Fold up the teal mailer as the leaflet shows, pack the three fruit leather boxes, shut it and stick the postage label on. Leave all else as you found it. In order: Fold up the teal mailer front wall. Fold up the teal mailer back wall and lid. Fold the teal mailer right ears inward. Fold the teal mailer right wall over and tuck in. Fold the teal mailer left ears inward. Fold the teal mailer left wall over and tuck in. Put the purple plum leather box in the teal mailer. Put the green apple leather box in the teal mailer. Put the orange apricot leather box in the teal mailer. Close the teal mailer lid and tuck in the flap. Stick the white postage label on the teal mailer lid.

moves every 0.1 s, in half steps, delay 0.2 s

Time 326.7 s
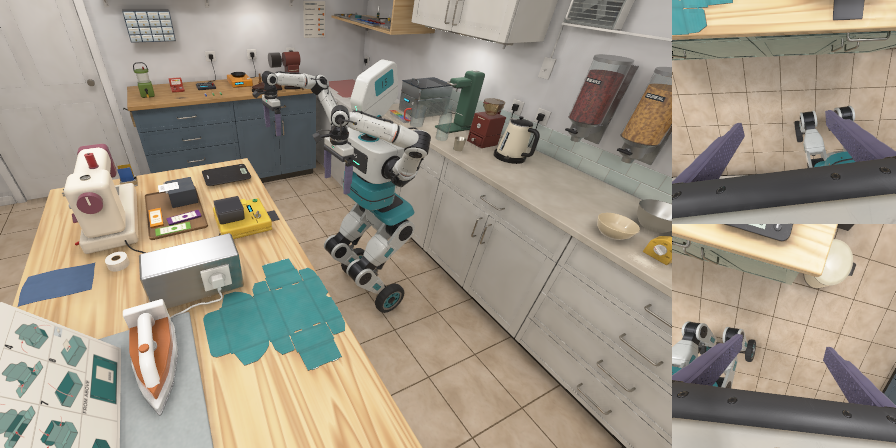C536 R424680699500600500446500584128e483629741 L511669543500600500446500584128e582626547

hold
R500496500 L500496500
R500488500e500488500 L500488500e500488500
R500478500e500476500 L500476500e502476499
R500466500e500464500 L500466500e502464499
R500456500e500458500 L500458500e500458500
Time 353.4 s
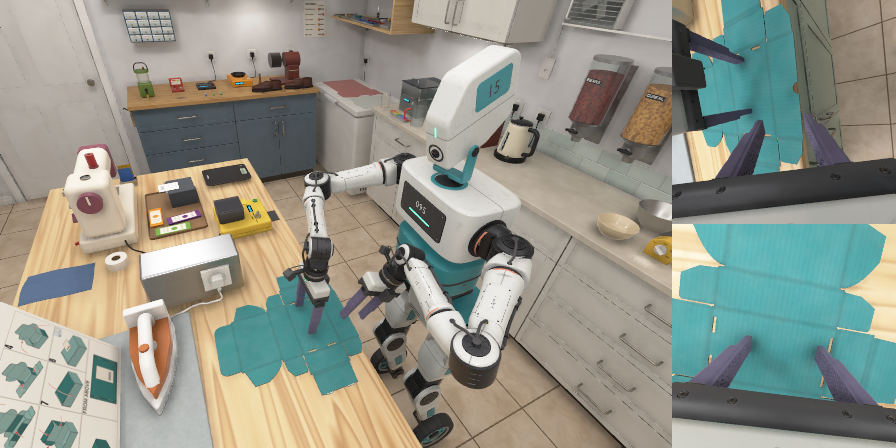C536 R490717422484598493458500591100e494647501 L524706416450587498579547539062e576644345

hold
hold
R505518504 L498518501500504500500
R505524504 L498538501500506500500
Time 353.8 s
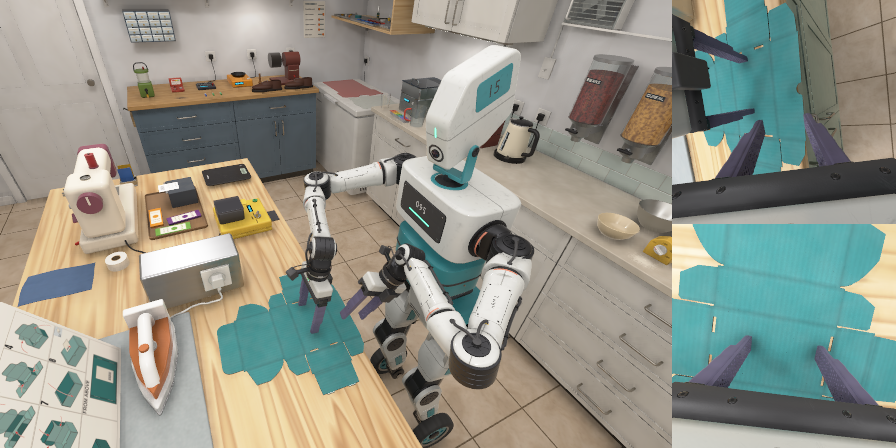C536 R491717422485599493459500591100e494648502 L524706416450587498579547539062e576644345

R505526504 L494550499500506500500e508520497
L490554499501508502500
L481538496
L475518490
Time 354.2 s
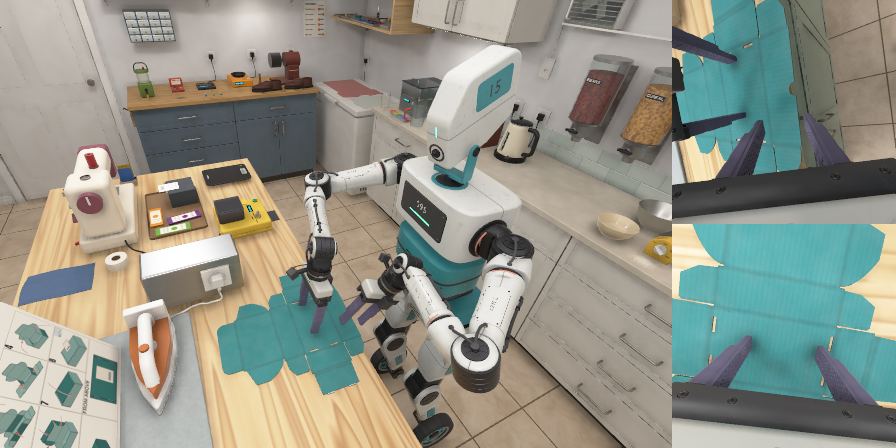C536 R491718422484598493459500591100e494648502 L523715417450586500581547536062e577648344

L475490490503502501500
L481470493507504503488
L479456490512508504500
L471452485518510505477
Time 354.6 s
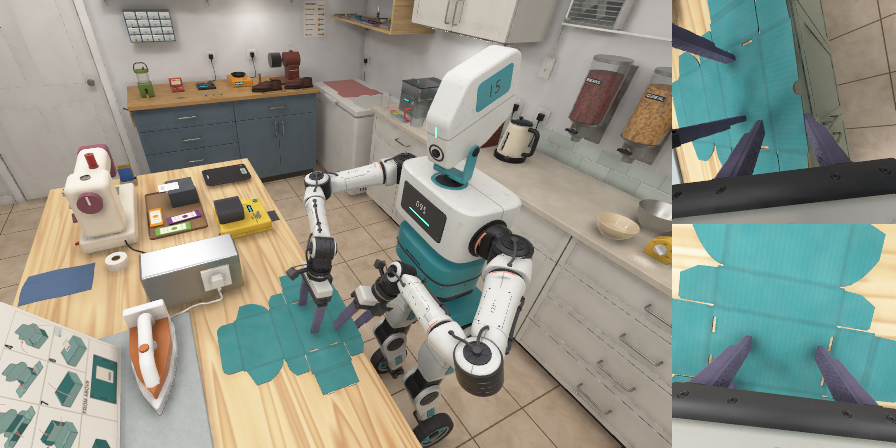C536 R491718422484599493459500591100e494648502 L520717415449586503582547534063e578649343

L462454482528512503500
L455464479535514499476
L452480476534510490500
L452492476530506483500
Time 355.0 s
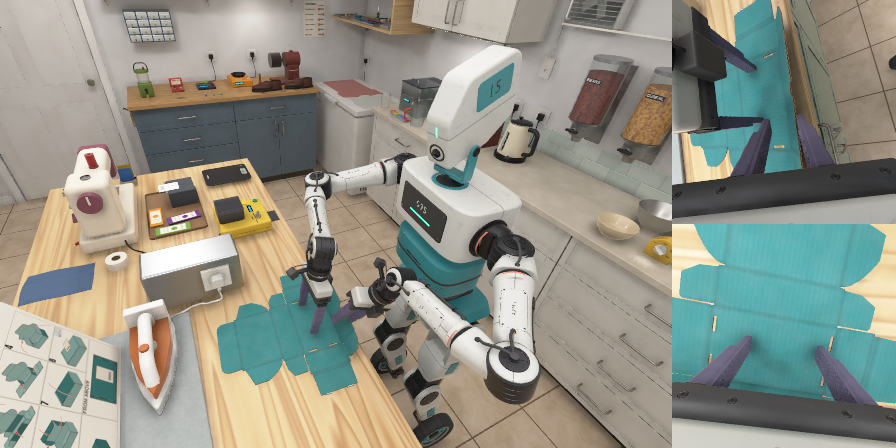C536 R491717422484598493460500592100e494648502 L515708413450584522584541535037e590644338

L452502476521502482500
L455510479514500481500
L454522477506496487500
L457534478500494493500
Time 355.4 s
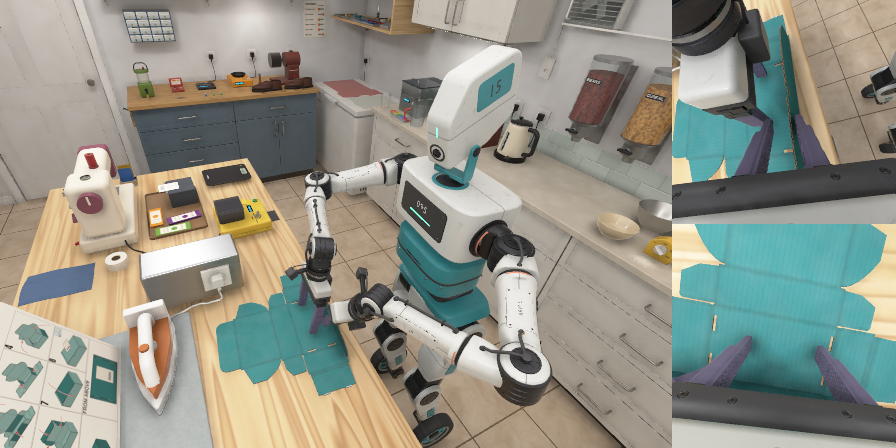C536 R491717422484598493462500592100e494648501 L508706410463583543591521536034e593643337

L456542476500492496500
L458548475497492495500e478512510
L462542474e479504509
hold
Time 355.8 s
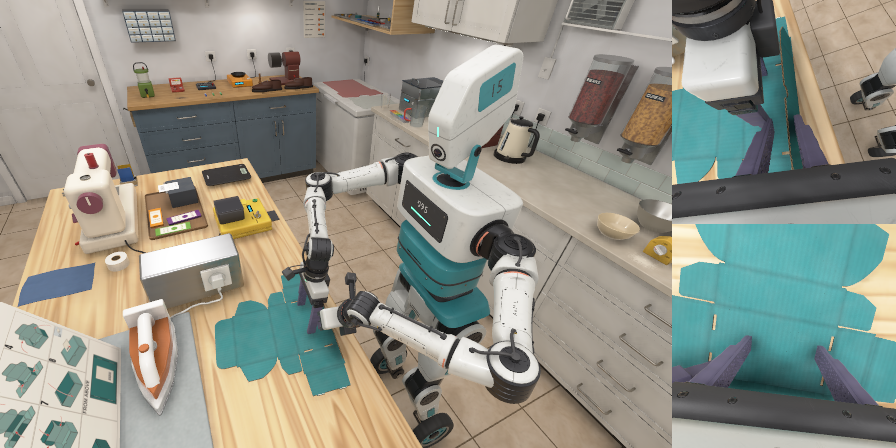C536 R490718422485599495465500594100e494648501 L505708410469582548593514535032e589645338

L468530476
hold
hold
hold
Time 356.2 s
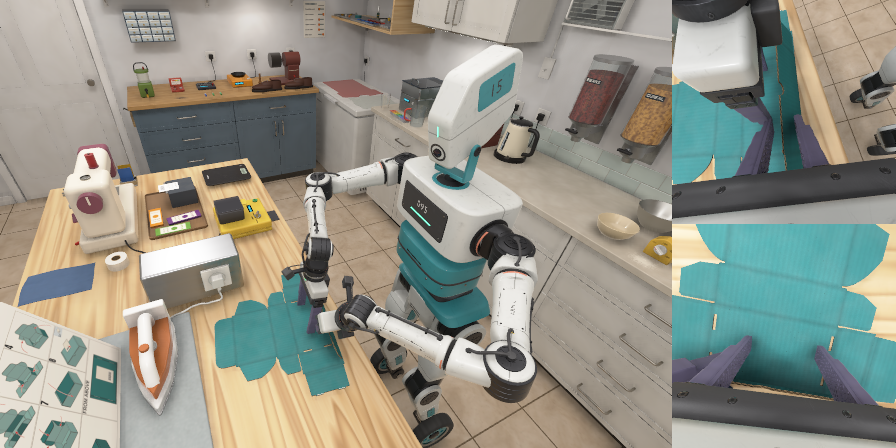C536 R489718422485599495465500594100e494648501 L505711409470583547593513535033e588645339

L488512496
L488518496
L488526496
hold
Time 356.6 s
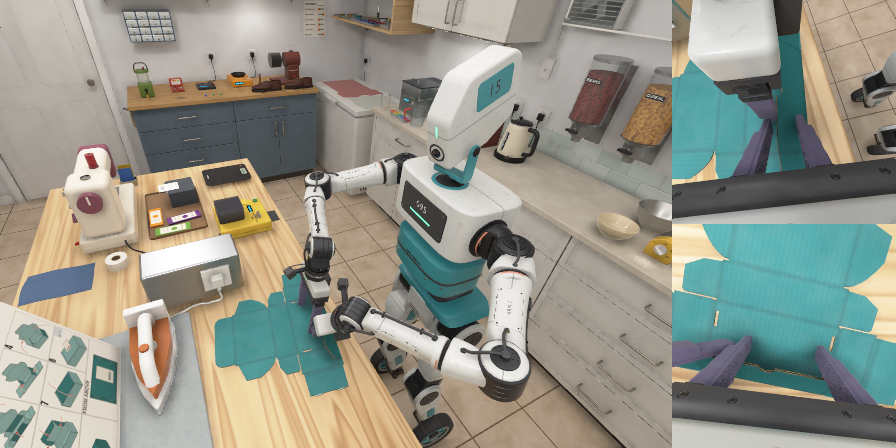C536 R490717422484599493463501593100e494648502 L502712408470584545592512537038e586645339

L488528496
hold
hold
hold
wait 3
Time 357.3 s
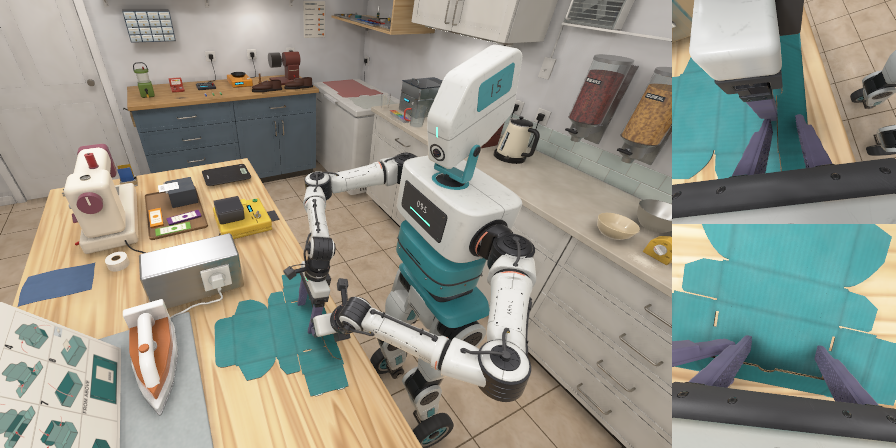C536 R490717422484599493464500593100e494648502 L502712408470584546592512538038e586645339

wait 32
L494512499496498505503
L503494501495498508500
L511468502
L524446501499498506500
L545430485501496502500
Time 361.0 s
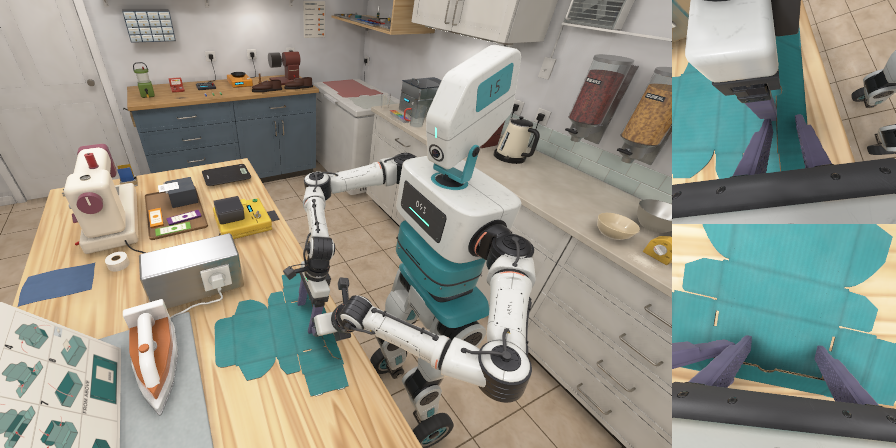C536 R490717422485599493463501593100e494648502 L503711408469584544592514538036e587645339

L559430462503490493516
Re501512502 L531456433504464476500e543466489
L490478414505438463500
L465490408506424458500
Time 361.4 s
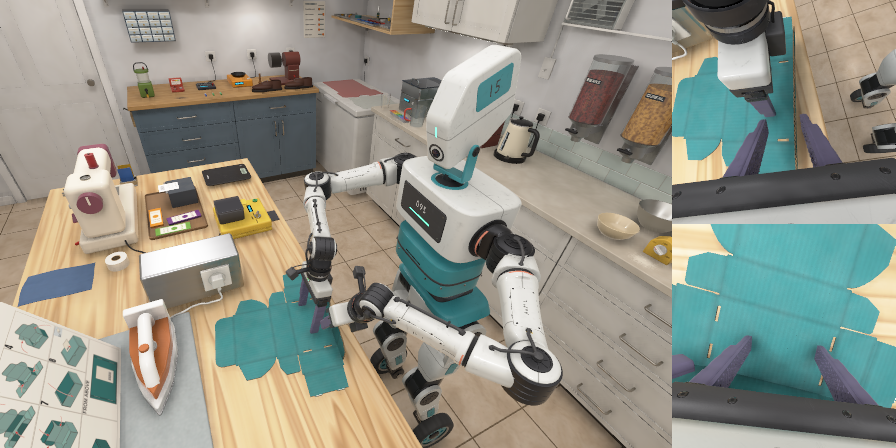C536 R491718422484599493460500592100e494648502 L512698404467584542590514542057e598640335

L455496412504420457500
L439506420501420461500e436474522
L422516434499420465500
L404530455496424472500
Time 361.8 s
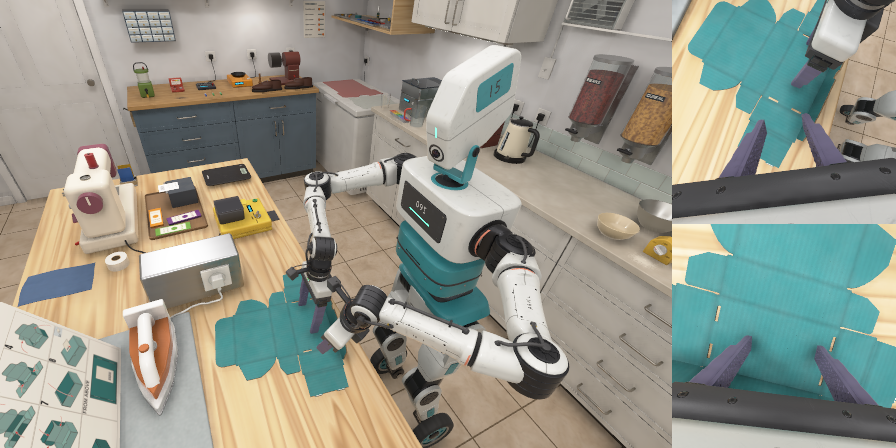C536 R491718422484598493460500592100e494648502 L507694385473592530556489582057e594634336

L391540478494428480500
L388546489493434485500
L395544492491442487500
L419536495492456491500e418508583
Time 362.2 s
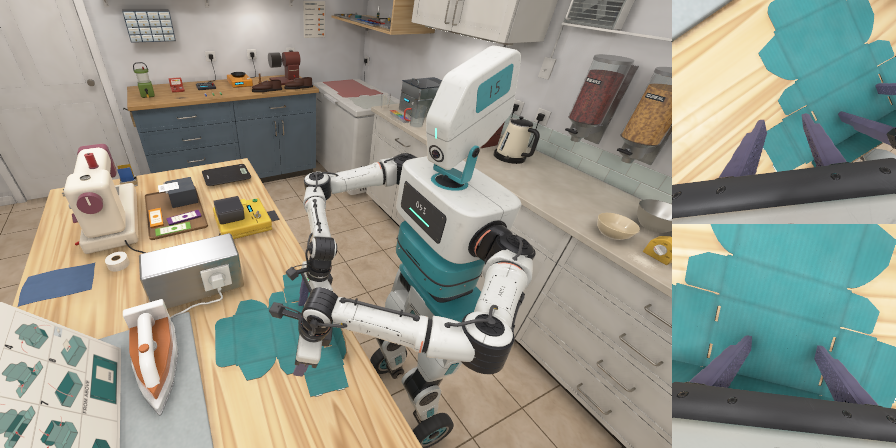C536 R491718422484599493460500592100e494648502 L487700374481597516498483599057e573632346

L442524499495470496500
L469512496497484499500
L487508499
L496504498498500501500
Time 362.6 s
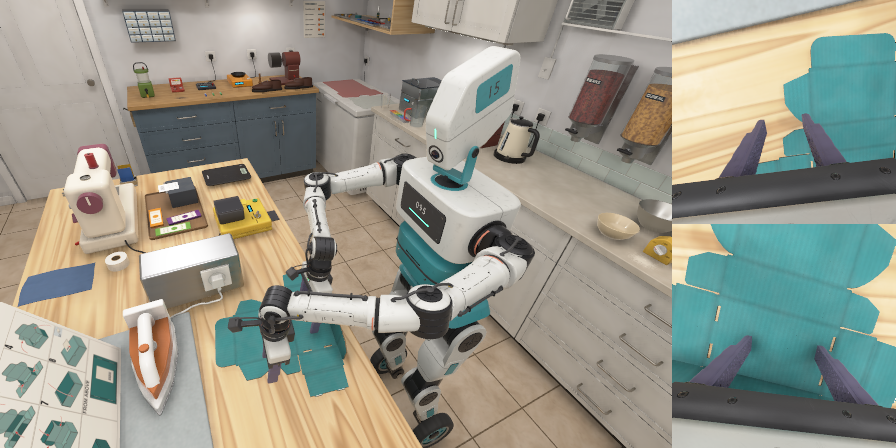C536 R491718422484599493460500592100e494648502 L470707373486599506463489592057e554634364

hold
R505524504 L499502498498500501460
R505516504 L511506495495502508460
R505506504 L527508490492504517460
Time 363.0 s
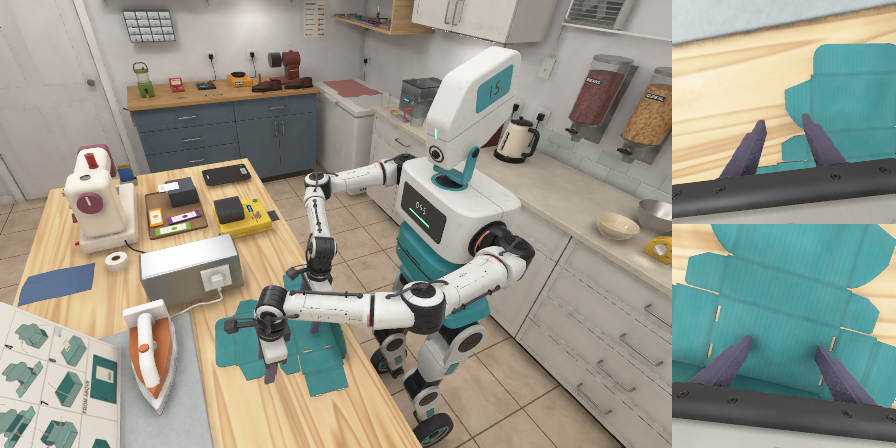C536 R491718422484599493460500592100e494648502 L469707373485599505461489592057e553635366

R505504504 L544508486488506526460
L552506488486506530473
L556508490486506530500
L554516496488506526500
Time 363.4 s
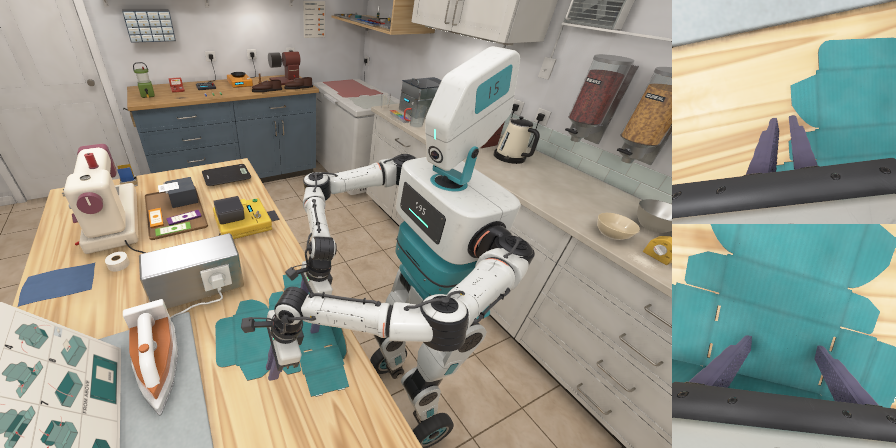C536 R491717423485599493460500591100e494648502 L474708371474596499465491593017e564633353

L553532501493506519500
L541540505495504510500
L522538505
L512526504
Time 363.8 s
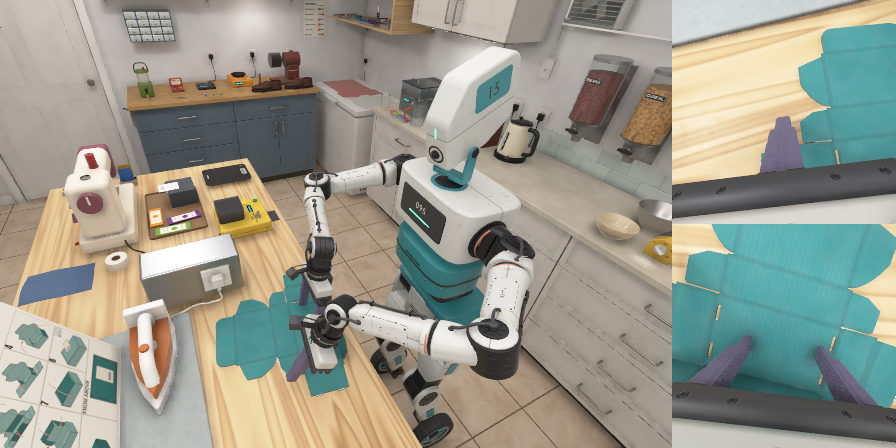C536 R492717423485599493459500591100e494648502 L486712369454589492470493595000e581633342

L513512506
R502504503500498500500 L520504506502498499500
R505504504500494500500 L526504507502494499500e513492494
R507504507500488500500 L530504507501490497500
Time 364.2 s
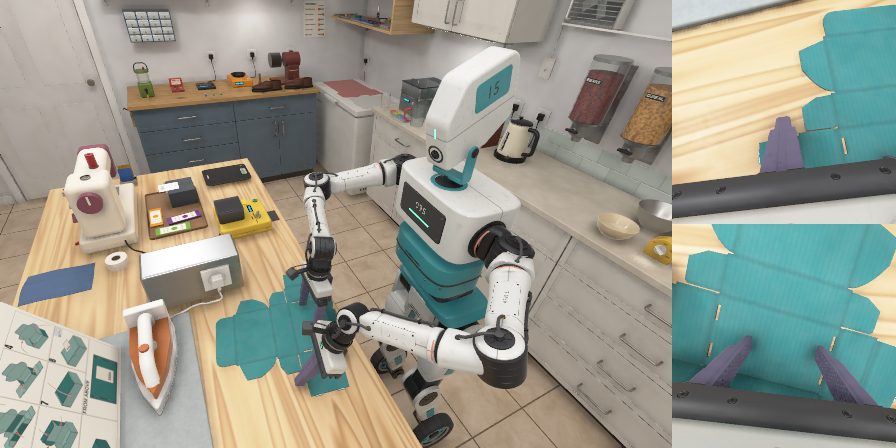C536 R492717423485599493459500591100e494648502 L490717370453588491471494595000e583635340

R506504510500486500500 L534504509501486497500
R506504510502486499500 L535504511501486497500
R505504508501486497500 L534504512501486497500
R504504507500490500500 L524504508502490499500
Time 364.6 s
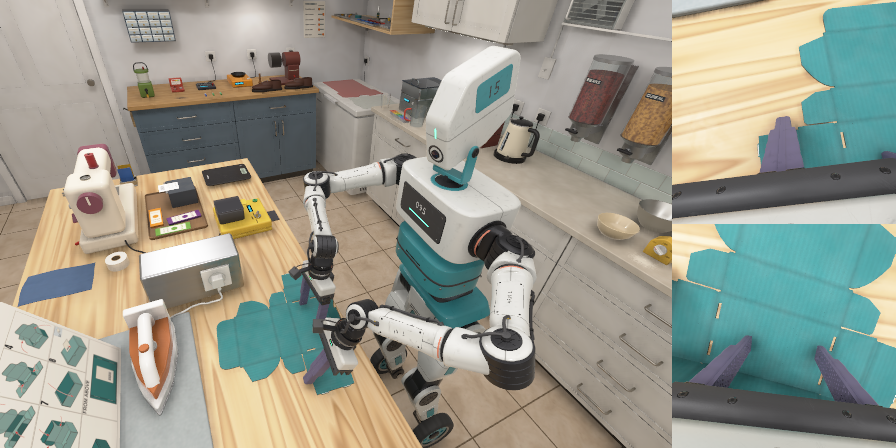C536 R493717424485599492452500588100e493648504 L496717372453588488464493593000e586634339

L512504504502494499500
R498500501 L504494502
R491488501500504500500 L500478500
R481484503500512500500e498484501 L500452504501512497540
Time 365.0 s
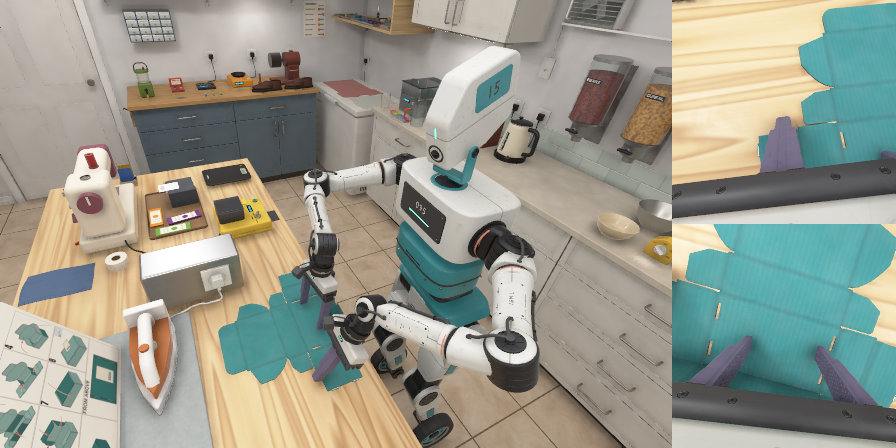C536 R494717425486599491446500584100e493648506 L501717374454588485457493590000e587635339

R468492506500518500500 L511430517501532494540
R470500505500518500500 L523422533502552489540
R483502504 L535432544503570486540
L540446551500582488540
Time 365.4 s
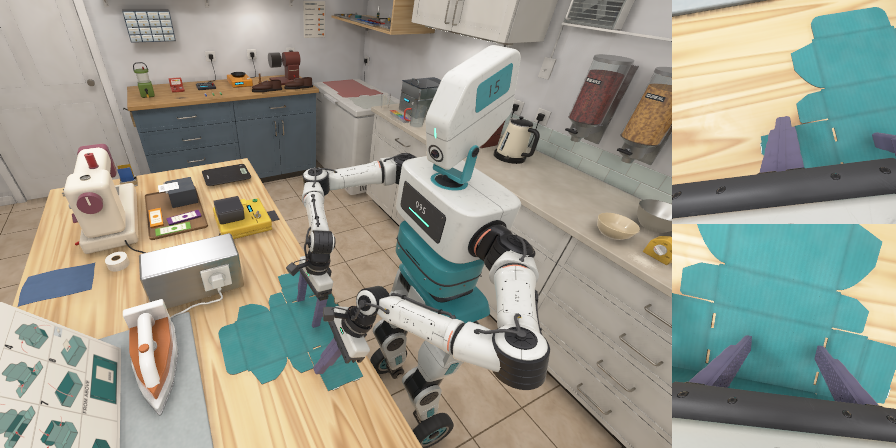C536 R490715426486599492453500588100e493646506 L502708375455589490467493594000e591630338

R500500500 L538458556496586493540e521484496
L533470559489584502520
L526484562484582512500
L519496564481580519500
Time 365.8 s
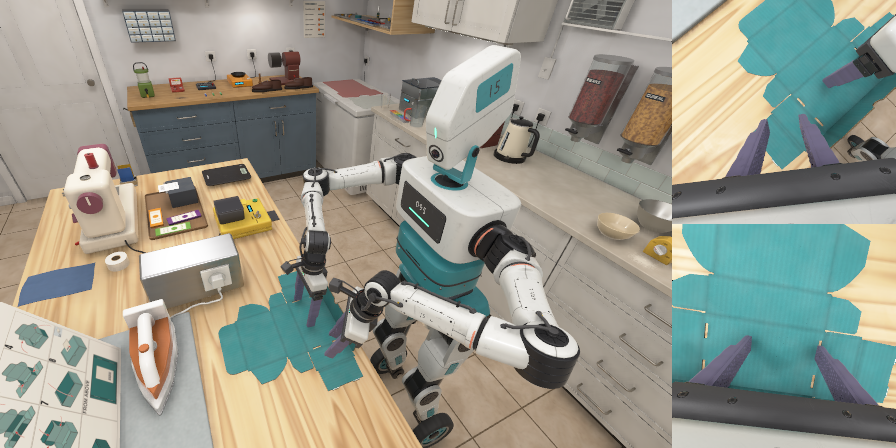C536 R488716426486599493457500590100e493646506 L510695386463592514523495597055e598626336

L516506566478578526500
L513508561481570526500e497504499
L509508547485552521500e497500499
L505504530491534515500
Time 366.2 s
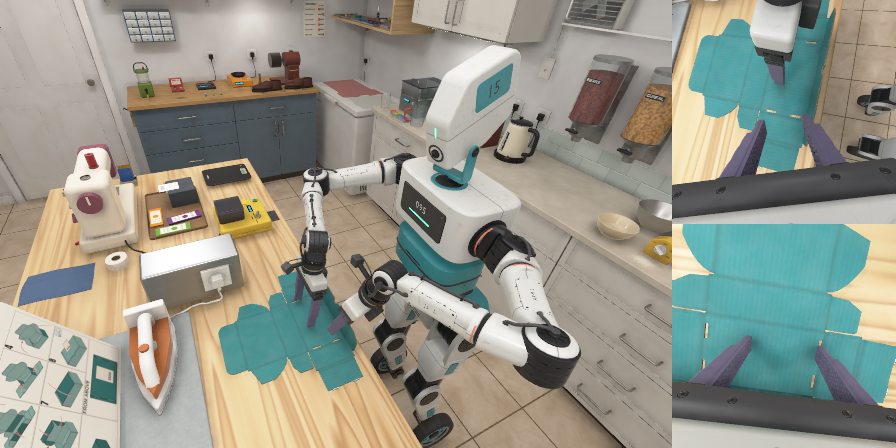C536 R488716426486599493457500590100e493646506 L515693400462590523574514566057e597627336

hold
hold
L500502500
L500502500500500500500
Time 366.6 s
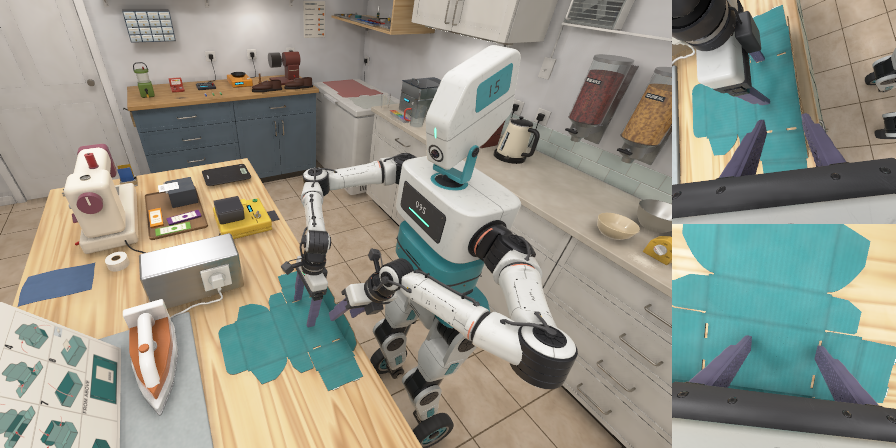C536 R488716426485599493456500590100e493646506 L516694407459587527587528541057e597627336

hold
R500506500 L499506506
R500516500500502500500 L494518520498500504500
R502522499 L490528533498502508484
